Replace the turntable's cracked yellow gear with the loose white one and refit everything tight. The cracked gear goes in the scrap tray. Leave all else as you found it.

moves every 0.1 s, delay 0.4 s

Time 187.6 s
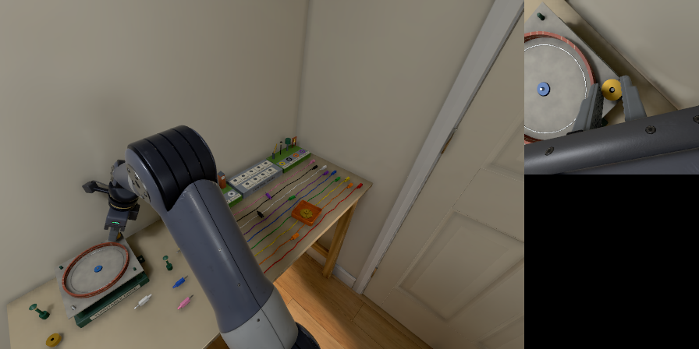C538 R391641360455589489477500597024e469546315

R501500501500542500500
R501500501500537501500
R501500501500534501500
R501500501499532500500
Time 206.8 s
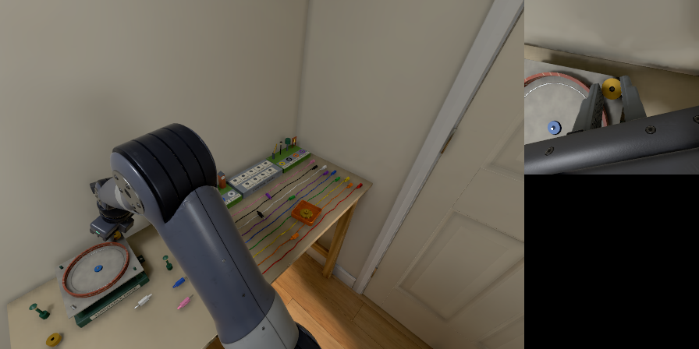C538 R391641360457588519539499592024e471541307

R501500501500539501500
R501500501499543501500
R502500502499548501500
R502500501500552501500
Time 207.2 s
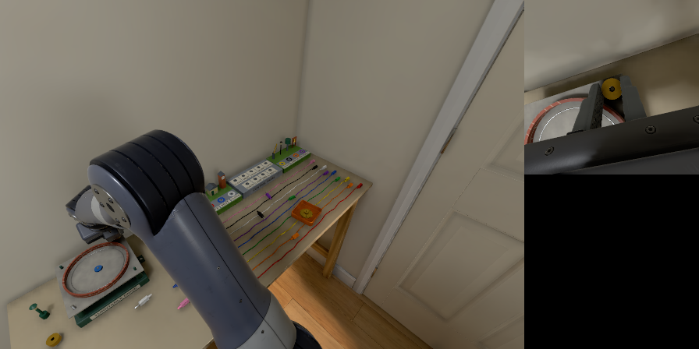C538 R392641361472588538580499560024e468541302

R502499501501539501500
R501499501501518501500
hold
hold
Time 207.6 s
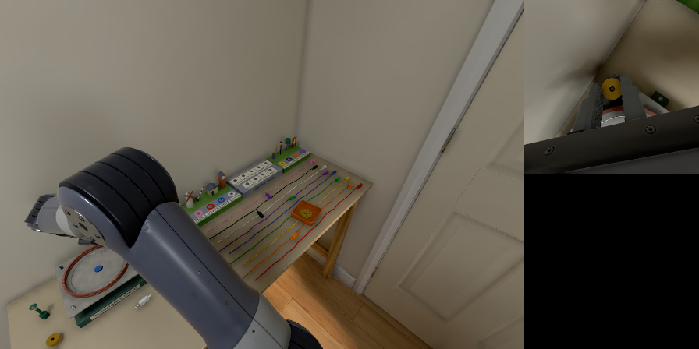C538 R392641361502588547600499496024e459547301

R501499501500500500510
R501499501500500500508
hold
hold
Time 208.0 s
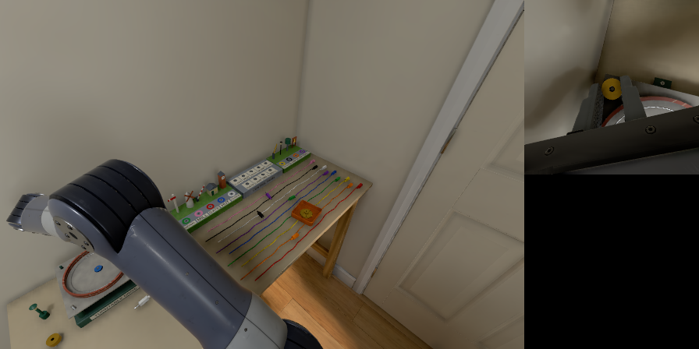C538 R392641361514588545595500470024e453552302

R501499500500495501500
R500498500500474501500
R499497501500455500500
R500496500501451500500
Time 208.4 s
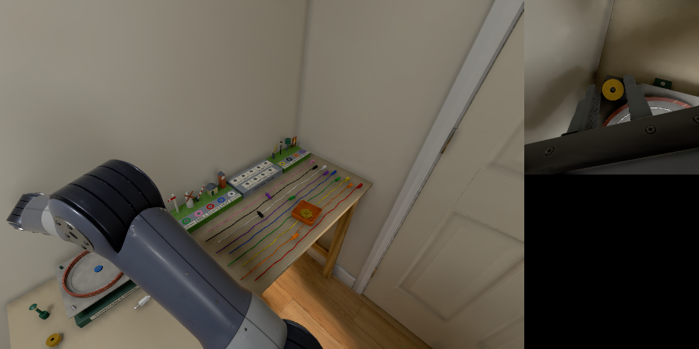C538 R392641361515588545595500470032e452552302

R500497499501453500500
R500497499500458500500
R500498500500463500500
R500499500500465500500
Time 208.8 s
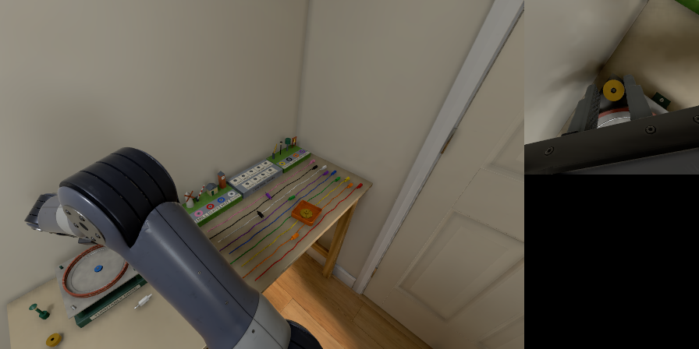C538 R392641361493588546599500516032e459547301

R500500499500466500500
R501500499501466500500
R501500498501466500500
R501501498500465500500
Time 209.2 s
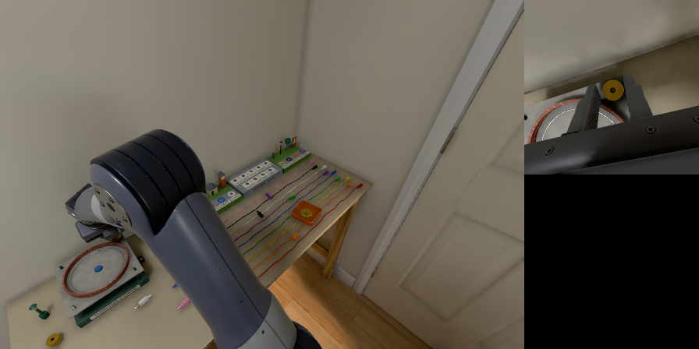C538 R391640361467588534571500570032e468541302

R501502498500460500500
R501502497500456500482
R501500498500468500500
R501500499501486500500
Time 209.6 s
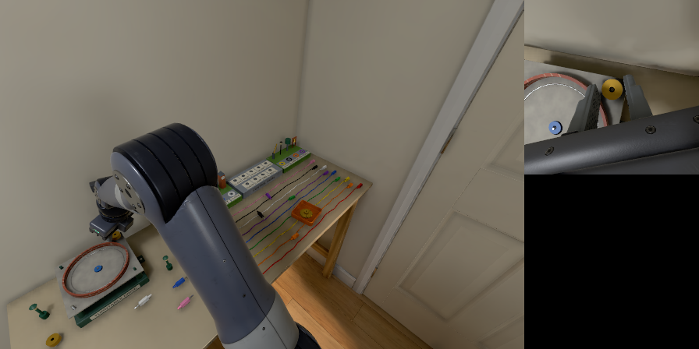C538 R391641360455588513528500596032e471541306

hold
hold
R500500499500514500500
R500500500500533500500
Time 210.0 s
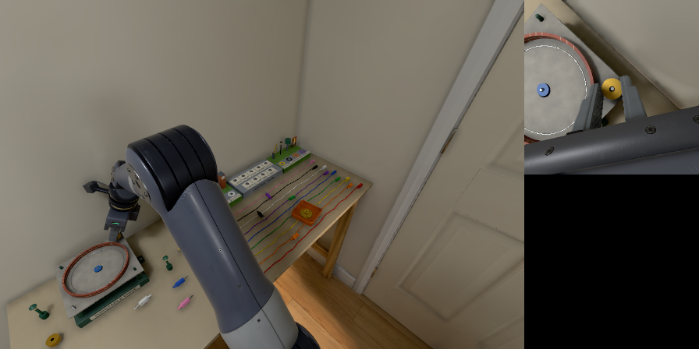C538 R391641359455588489477500597024e470546314

R500500501500542500500
R500500501500540501500
R500499501500536501500
R500499501499534501500
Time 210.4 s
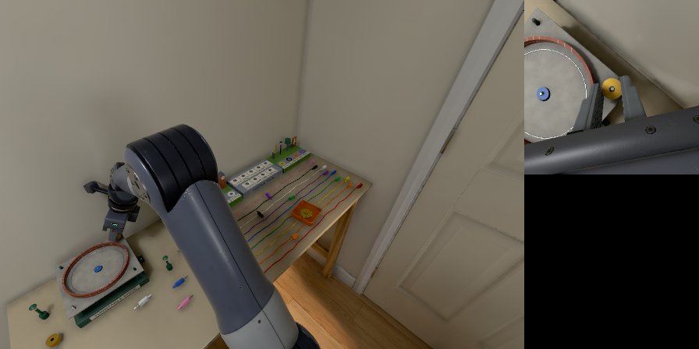C538 R391641360454589496491500600024e470545314

R500499501499534501500
R500499501500533501500
R500499501500534501500
R501500501499537501500
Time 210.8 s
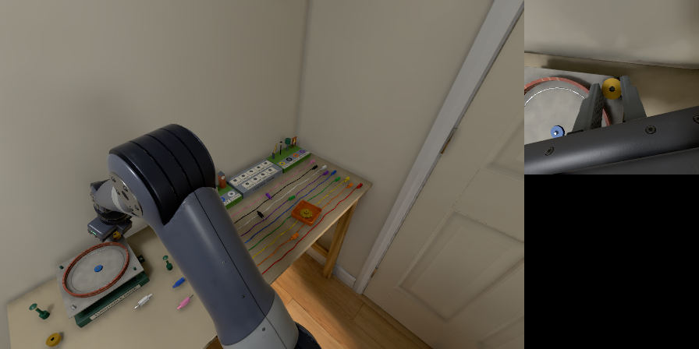C538 R391641360460589523548499588024e471541306

R501500501499542501500
R501500501500547501500
R502500501500552501500
R502499501501545501510
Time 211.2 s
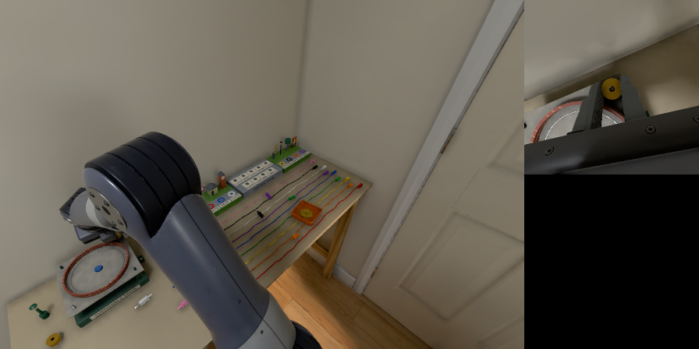C538 R392641361476588540585499553024e467542302

R502499501501524501508
hold
R501499500
R500499500500492500500
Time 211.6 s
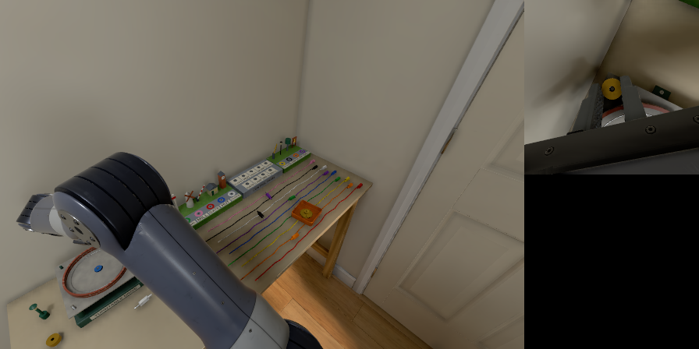C538 R392641361509588546599499483024e456549301

R499498501500470500500
R499496501501453501500
R500496500501451501500
R500497499500453500500
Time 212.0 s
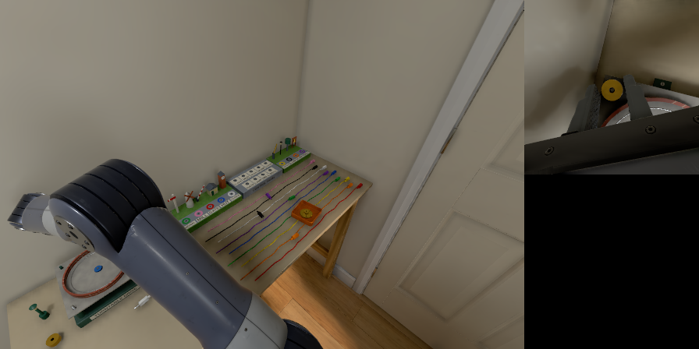C538 R392641361514588545596500472032e453552302

R500498499500459500500
R500498499501463500500
R500499499501466500500
R500499499500467500500
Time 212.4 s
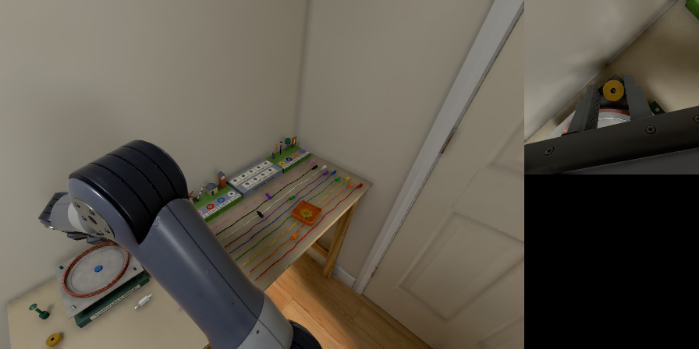C538 R391640361483588544593500536032e463544301

R501500499500466500500
R501501499500465500500
R501502498501464500500
R501501498501459500500
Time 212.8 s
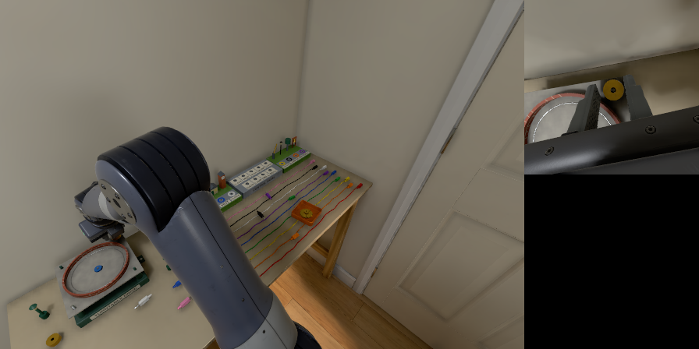C538 R391640361462588529560500580032e470541303

R501501497500457500482
R501501498500470500500
R501500499
hold
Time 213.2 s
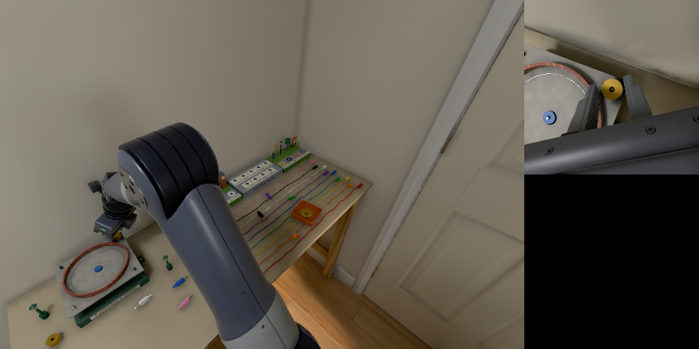C538 R391641360453588506511500599032e471542309

R501499499500502500500
R500499500500518500500
R500499500500536500500
R500499501500541500500
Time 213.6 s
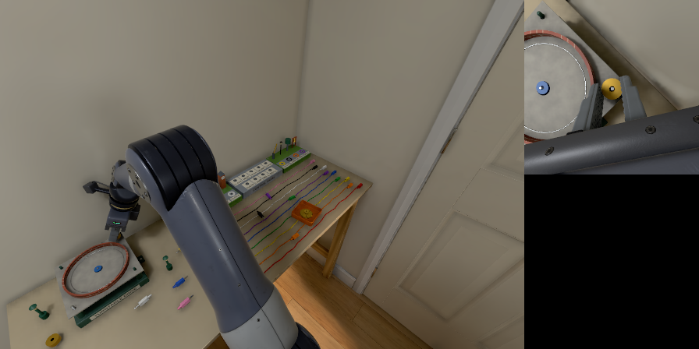C538 R391641359454588489476500597024e470546315

R500499501500538501500
R500499501500535501500
R500499501500533501500
R500499501500534501500
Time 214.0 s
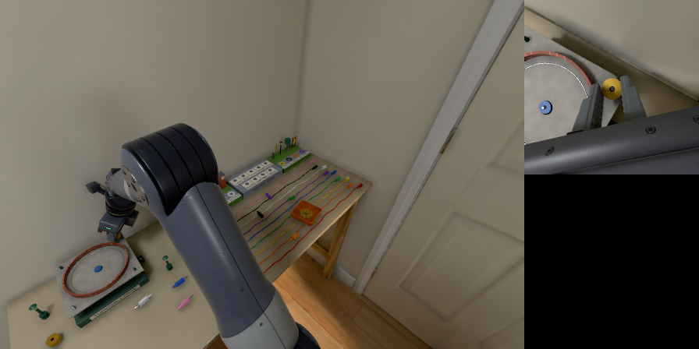C538 R391641360454589506511500599024e471543311

R500499501499533501500
R500499501499534501500
R501499501500539501500
R501499501500543501500
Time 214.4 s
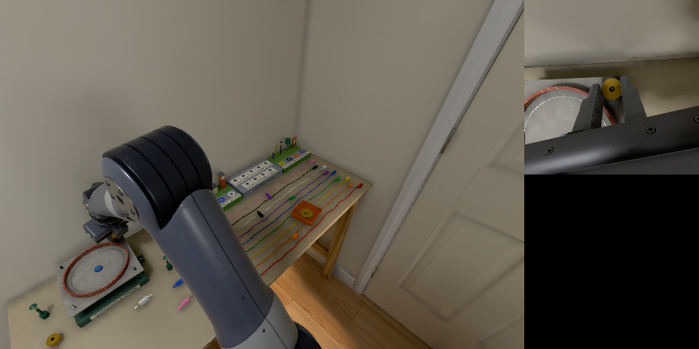C538 R391641360463588529561499579024e470541304

R501499501500547501500
R502499501500552501500
R502499501500541501500
R501499501501520501500
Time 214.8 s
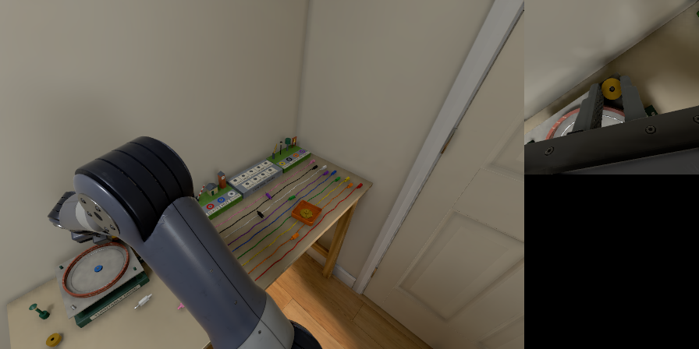C538 R392641361484588544594499535024e465543301

R501499501
hold
hold
R501499501500500500510
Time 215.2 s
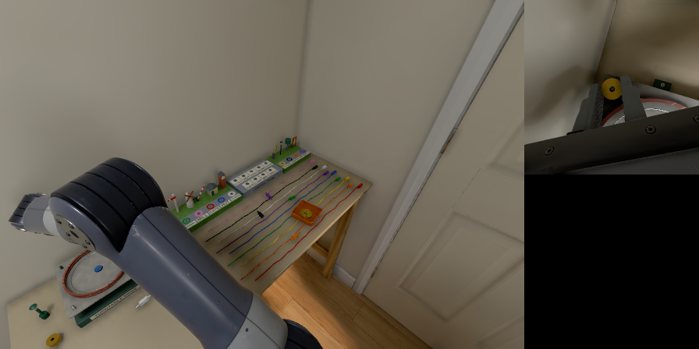C538 R392641361514588545596499471024e454551302

R501499501500500500507
hold
hold
R501499500500487501500
R500498500500465501500
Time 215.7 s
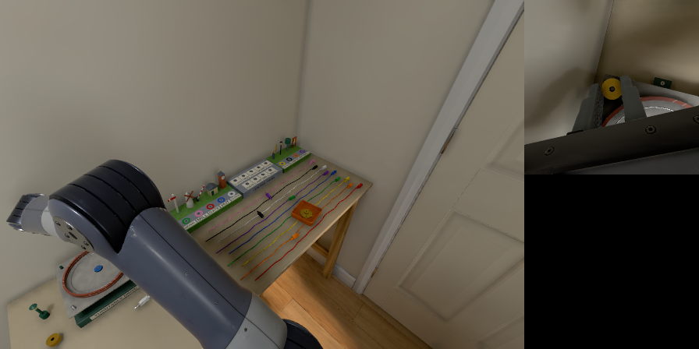C538 R392641361515588545595500470026e452552302

R500496500500452500500
R500496500500452500500
R499496500500453500500
R499497499501460500500
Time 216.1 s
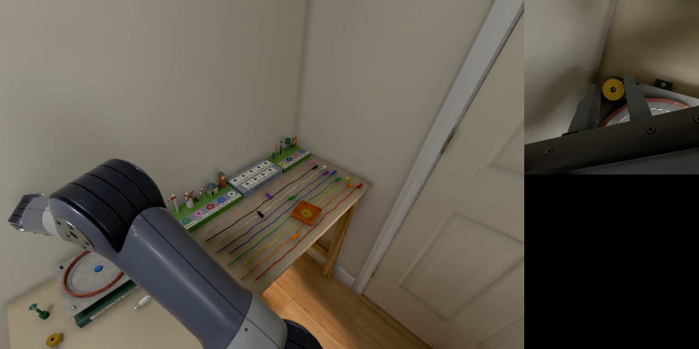C538 R392641361511588546597500477031e454551302

R500499499501464500500
R501500499500466500500
R501499499500466500500
R501500499501466500500
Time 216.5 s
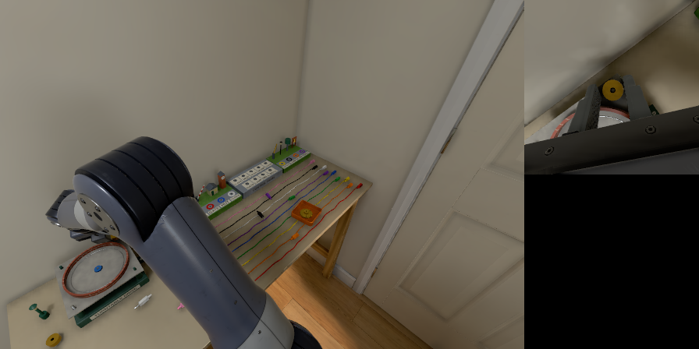C538 R391640361478588541588500547031e466542301

R500501499501466500500
R501502498500464500500
R501501497500458500500
R501501498500459500483
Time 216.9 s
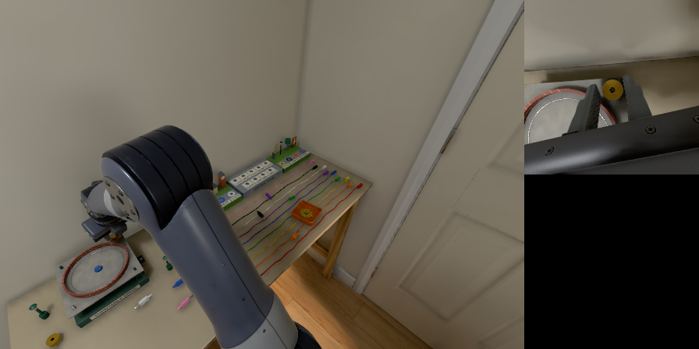C538 R391640360460588525553500585031e471541304

R501501499500474500500
R501500499
hold
R501500499501505500500
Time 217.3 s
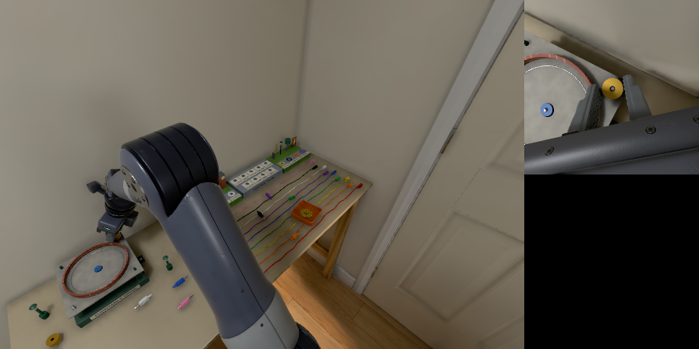C538 R391641360453588500499500600031e471543311

R500500500500522500500
R500500501500538500500
R500500501500541500500
R500499501500536501500
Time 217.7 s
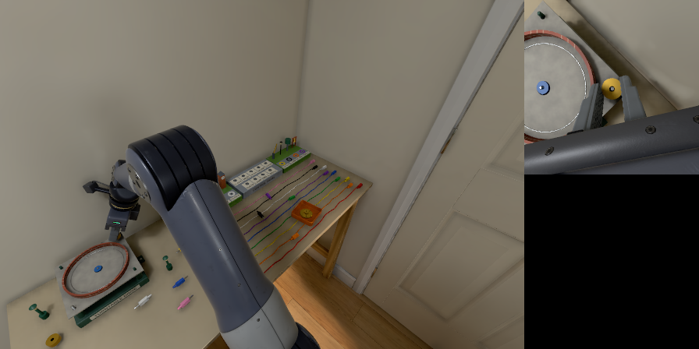C538 R391641360455588489476500597023e470546315

R500499501500534501500
R500499501500533501500
R500499501500533501500
R500499501499533501500
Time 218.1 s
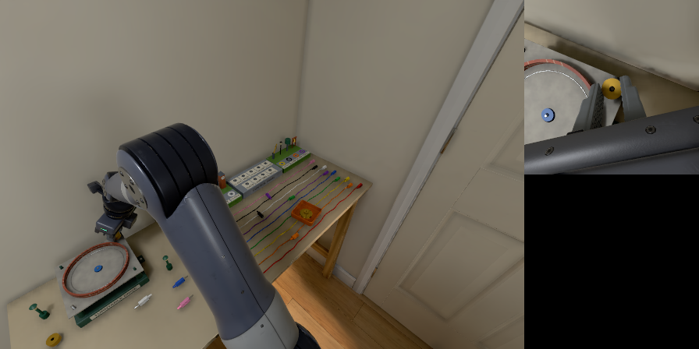C538 R391641360455589511522499598023e471542309

R501499501499535501500
R501500501499540501500
R501500501500543501500
R502500501500548501500
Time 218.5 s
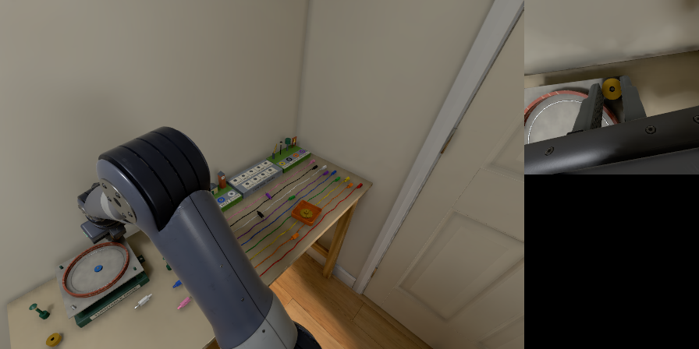C538 R391641361466588532567499574024e469541303

R502500501500552501510
R502499500500538501508
R501500500500516500500
hold
